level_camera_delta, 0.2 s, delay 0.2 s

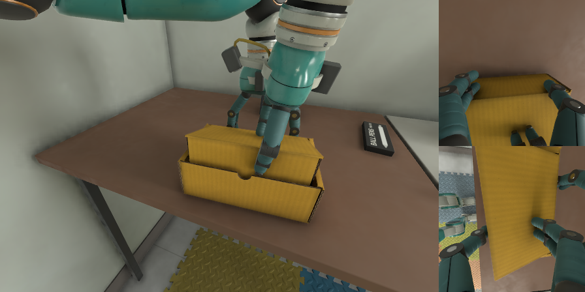R 72 163 244, -9 98 16, 29 -13 95, 69, tips 0 -44 145, 12 41 147, -12 45 146. L 92 201 352, 9 100 -3, 92 -10 -37, 111, tips 0 64 146, 12 -63 147, -12 -63 147. Base. Head 16 34. Camera 1049, 0 56 83, 100 0 0

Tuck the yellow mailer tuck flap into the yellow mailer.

R496514492482498505510t500495500i500506500m500502501 L500500500500500500499t500500499i500500500m500500500 E500500
